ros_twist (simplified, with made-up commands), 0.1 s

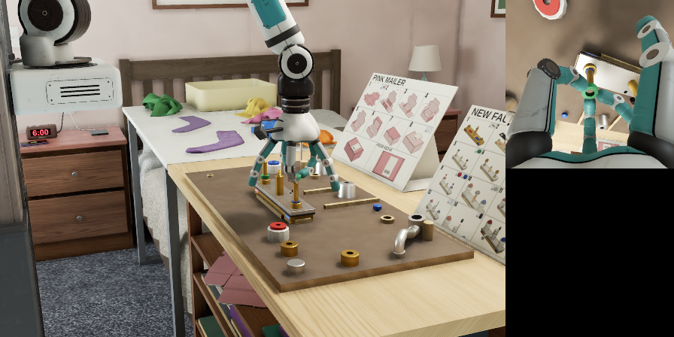R 512 -169 108, 0 0 -100, 59 81 0, 19, tips 0 -17 132, 89 -29 145, 10 14 132, -10 14 132, -89 -29 145. Base. Camera 5 -1262 457, 34 90 -26, 93 -36 -2

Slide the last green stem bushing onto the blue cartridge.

twist: {linear: {x: -0.008, y: -0.006, z: -0.024}, angular: {x: 0.00, y: 0.00, z: 0.00}}
gripper: {position: 0.004}
thumb: {thumb_x: 0.000, thumb_y: 0.000, thumb_z: 0.000}
index: {index_x: 0.000, index_y: 0.000, index_z: 0.000}
middle: {middle_x: 0.000, middle_y: 0.000, middle_z: 0.000}
ring: {ring_x: 0.000, ring_y: 0.000, ring_z: 0.000}
little: {little_x: 0.000, little_y: 0.000, little_z: 0.000}
cmd_vel: {linear: {x: 0.000, y: 0.000}, angular: {z: 0.00}}
